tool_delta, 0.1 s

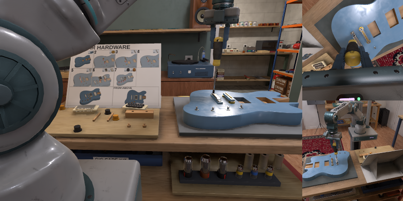R 247 19 692, 0 100 0, 85 0 -53, 31. Camera 1134, -1 31 95, 100 2 0

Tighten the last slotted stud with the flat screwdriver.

R499502501500499556491
